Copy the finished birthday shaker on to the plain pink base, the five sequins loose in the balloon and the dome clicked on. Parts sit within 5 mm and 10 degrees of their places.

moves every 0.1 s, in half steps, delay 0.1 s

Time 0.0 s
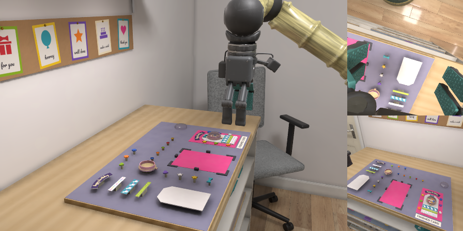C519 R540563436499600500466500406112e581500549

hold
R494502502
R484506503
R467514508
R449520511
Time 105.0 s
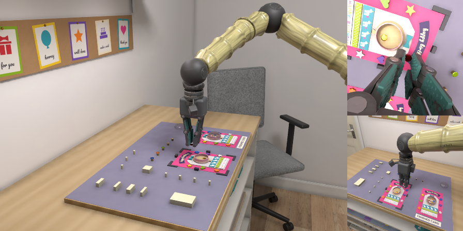C519 R519607504499600500407499536012e598512586

R536520454499500498500
R520530475
R509526489
R503514497
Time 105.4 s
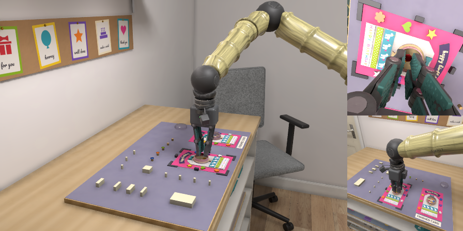C519 R526612495500600500407499536012e595511583

R500504500
hold
hold
R499502498
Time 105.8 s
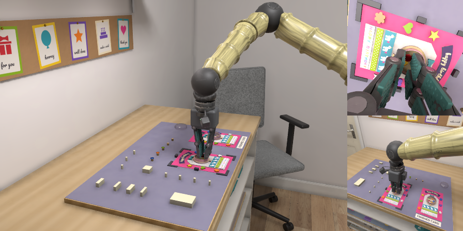C519 R526613495500600500407500536012e595512583

R499502498500500500508
hold
hold
hold
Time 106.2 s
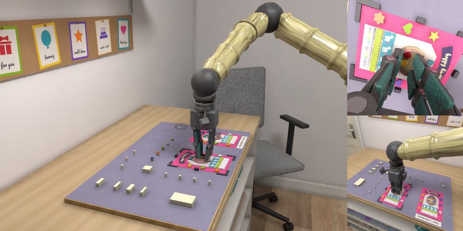C519 R526613495500600500407500536020e595512583

R499498498
R499490498
R498480501
R486474510
R469474522500500500503
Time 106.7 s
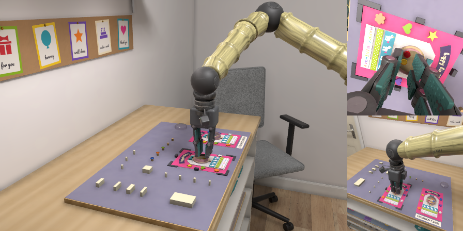C519 R525611495500600500407500536020e595511583

R450482536
R435490548500500500504
R430498554
R429500555
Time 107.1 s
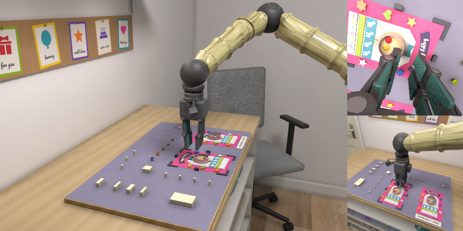C519 R515607502500600500407500536024e595513584

R428502553
R429502550
R440506543
R452512535
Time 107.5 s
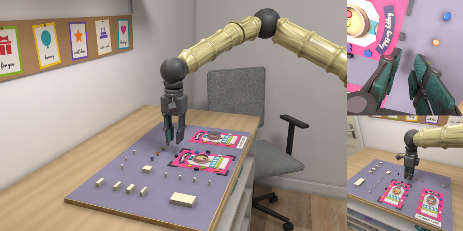C519 R500607514500600500407500536024e592518584

R469516524
R485518513
R495512504
hold
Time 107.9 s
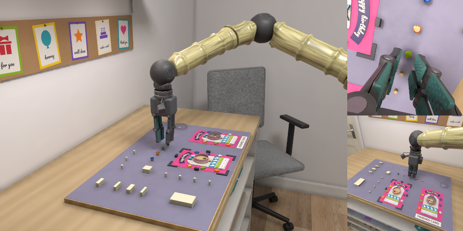C519 R493610520500600500407500536024e589522583

hold
hold
hold
R500510500
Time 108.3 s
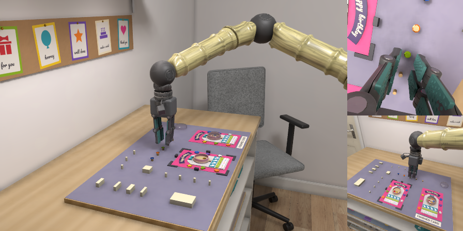C519 R492610520500600500407500536024e589522583

R501520502
R501524502
R500518500
hold
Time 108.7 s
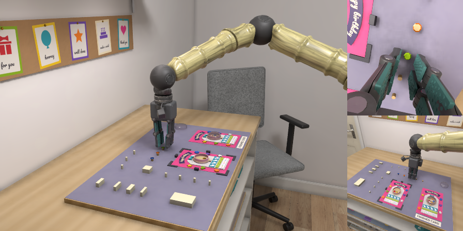C519 R492614520500600500407500536024e589524584

R499504498
R500502500500500500486
hold
hold
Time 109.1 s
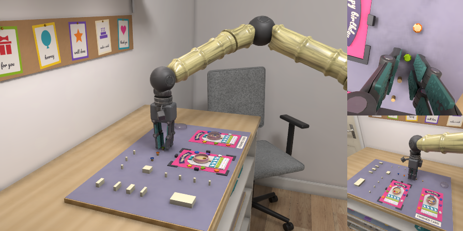C519 R492615520500600500407500536019e588525584

hold
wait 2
R502490499
R503480497
R512468490
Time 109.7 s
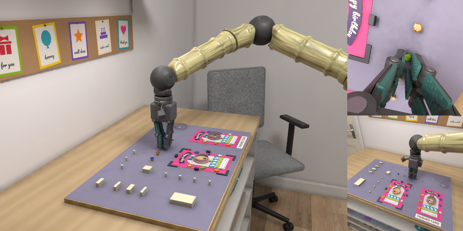C519 R492614520500600500407500536012e589524584

R525462478
R549466461
R567478445
R577488437
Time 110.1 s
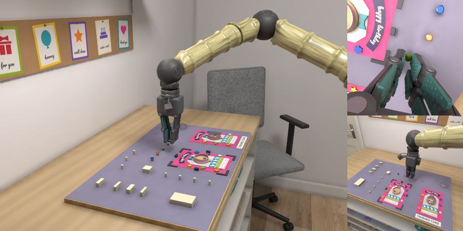C519 R500607514499600500407499536012e592519584

R579496437
R576502440
R567510445
R548522459
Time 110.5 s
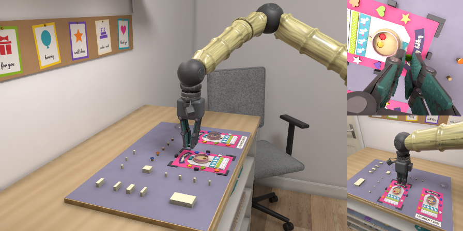C519 R517607501499600500407499536012e595513584

R528530475
R512526490
R504514499
R500504500
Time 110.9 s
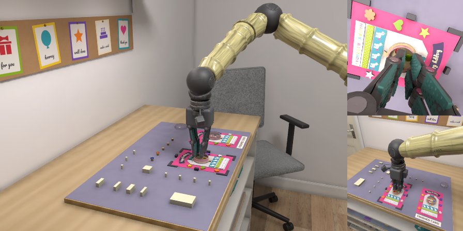C519 R522612496499600500407499536012e594513582

hold
hold
R499502498
R499502498500500500508
hold
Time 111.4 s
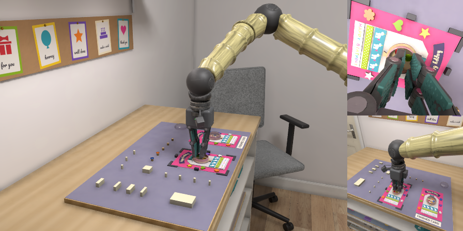C519 R522613496500600500407500536012e594513582

hold
hold
R500498500
R500488500
R496478501
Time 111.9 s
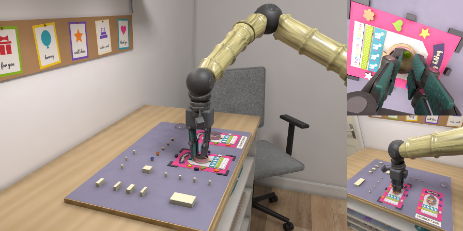C519 R522613496500600500407500536020e594513582

R481474506
R458474514500500500504
R432482524
R415492531
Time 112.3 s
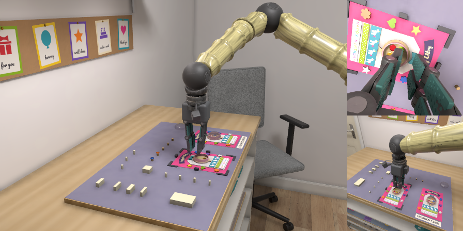C519 R517608498500600500407500536020e594512582

R408500535
R410504535
R421506530
R436512523
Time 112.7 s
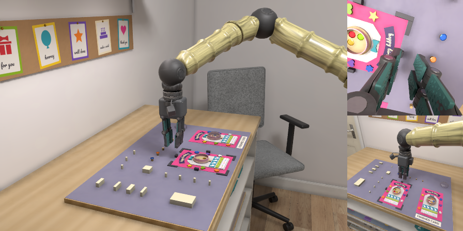C519 R498607505500600500407500536024e588518579

R458518514
R478520509
R491512505
hold
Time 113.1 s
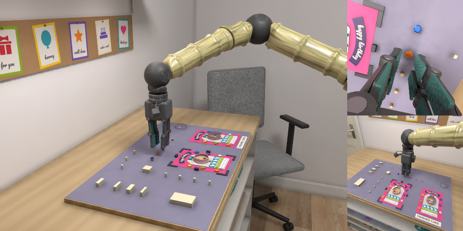C519 R488610509500600500407500536024e583523576

hold
hold
R500510500
R500520500
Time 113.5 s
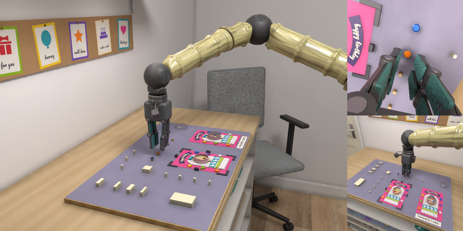C519 R488610510500600500407500536024e583523576

R502522499
R501516498
R499508498
R500504500
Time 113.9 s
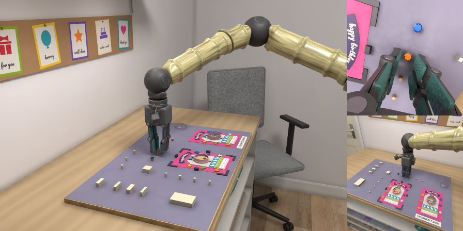C519 R488615510500600500407500536024e583525576

hold
R500500500
R499498498500500500487
hold
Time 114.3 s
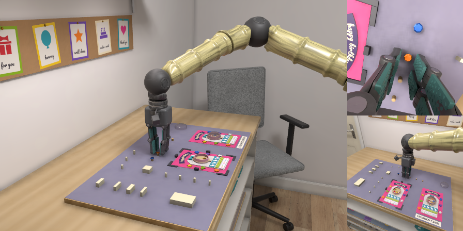C519 R488615510500600500407500536024e582525576

R500500500
hold
R500500500500500500497
hold
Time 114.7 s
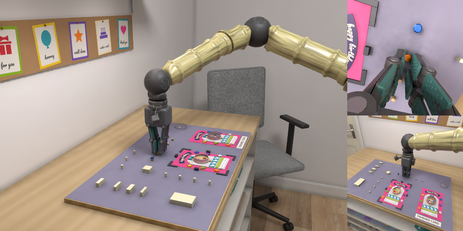C519 R488615510500600500407500536012e582525576

hold
hold
R500492500
R502482499
R513468496
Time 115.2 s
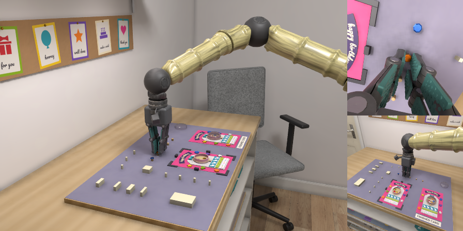C519 R488614510500600500407500536012e583525576

R531462491
R556466484
R577478479
R589488476
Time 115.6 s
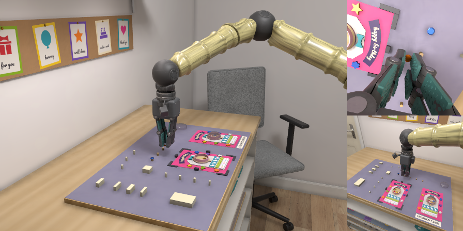C519 R497607507499600500407499536012e587519578

R591496475
R589504476
R579510479
R556522485
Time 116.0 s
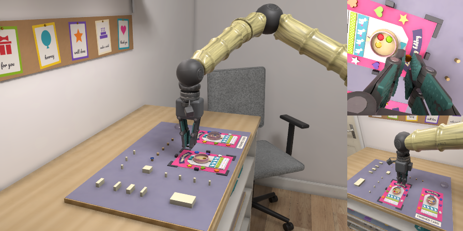C519 R516607502499600500407499535012e595513584

R531530491
R512526497
R504514499
R500504500
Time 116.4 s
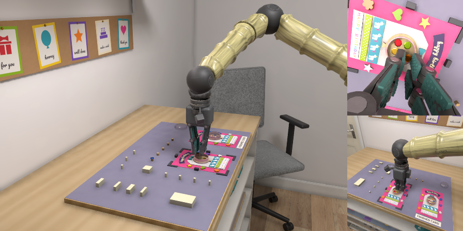C519 R522612500499600500407499536012e596514585

R500502500
hold
hold
hold
R499502498502500499508
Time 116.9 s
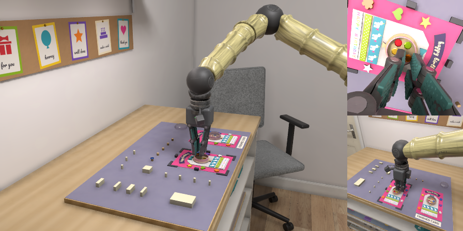C519 R522613500500600500407500536012e596514585

hold
hold
hold
R500498500
R500490500
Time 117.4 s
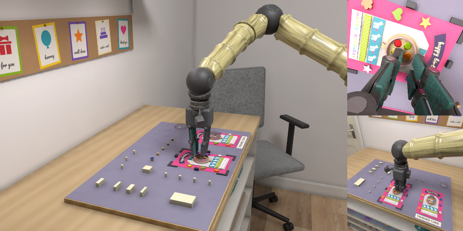C519 R522613500500600501407500536020e595514585

R496478499
R477472499
R453472497500500500504
R426482495
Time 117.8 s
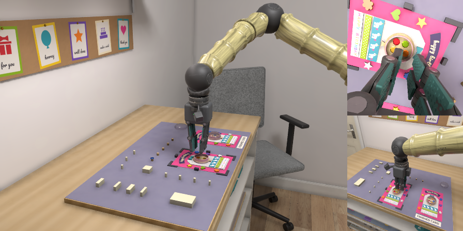C519 R520609500500600501407499535020e596513584

R407494494
R396500495
R396502495
R411508495
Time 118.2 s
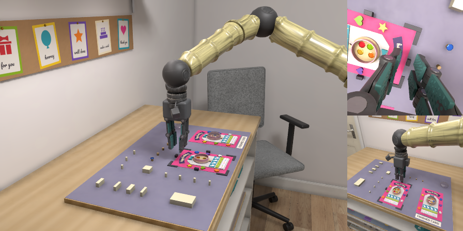C519 R501606499501600501407500536024e587516576

R428512496
R453518497
R474518497
R491512498
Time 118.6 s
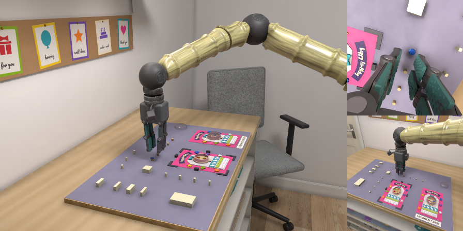C519 R485609499501600501407501536024e578523568

R498504501499500502500
R500500500
hold
hold
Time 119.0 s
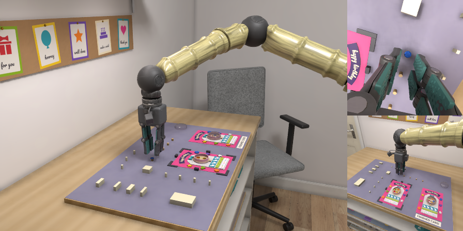C519 R484611499500600500407500536024e578524568

hold
R501510502
R501522502
R500524500
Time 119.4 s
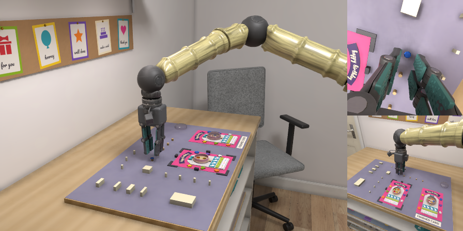C519 R484611499500600500407500536024e577524568

R500516500
R502508499
R502504499
hold
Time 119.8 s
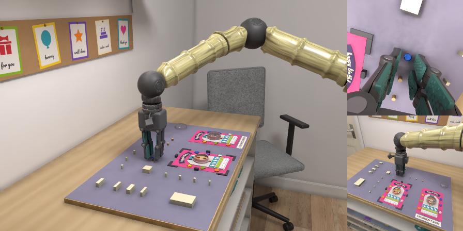C519 R484615499500600500407500536024e577526568

R500500500500500500487
R500500500
hold
hold
hold
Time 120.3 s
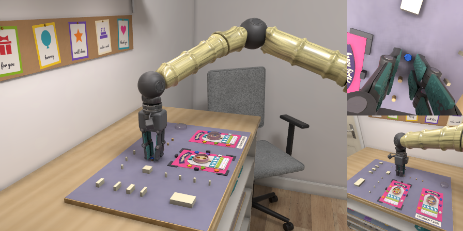C519 R484615499500600500407500536022e577526568

hold
R499500498500500500497
hold
hold
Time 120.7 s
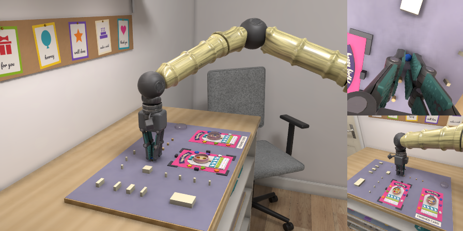C519 R484615499500600500407500536012e577526568

hold
R500490500
R504478501
R519466501
R538460501
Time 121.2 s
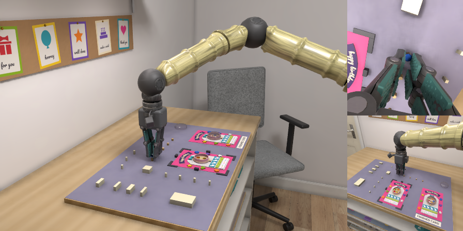C519 R485612499500600500407500536012e577525568

R568466503
R595478505
R608490506
R609496507
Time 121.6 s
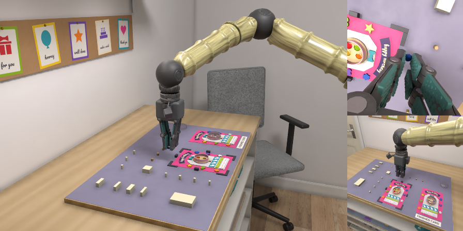C519 R501606500499600500407499536012e586518576

R604504507
R593508506
R570522502501502498500
R540530501
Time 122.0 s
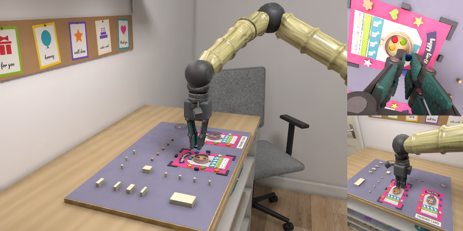C519 R522608501499600500407499536012e597512585

R516528499
R506516500
hold
R500502500
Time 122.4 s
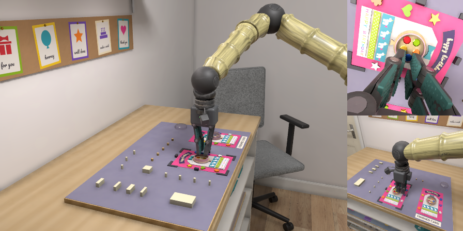C519 R526613501499600501407499536012e598513587

hold
hold
R500498500500500500508
hold
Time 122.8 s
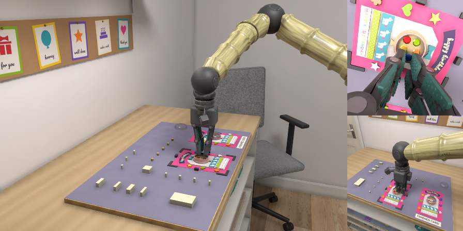C519 R526613501500600501407499536012e598513587

hold
hold
R499498498
R499488498
R499478502500500500510
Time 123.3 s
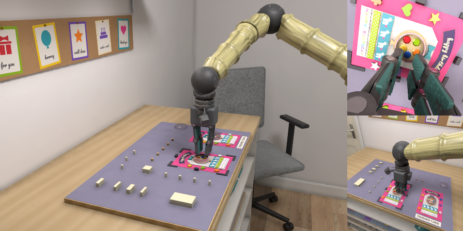C519 R526613501500600500407499536020e598513587

R494474523
R489476547500500500529
R480484575
R476494595500500500525
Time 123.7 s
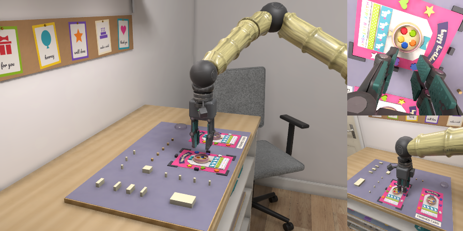C519 R525607506499600500407499536042e601512590

R474498602
R474500602500500500514
R473500600
R475500599
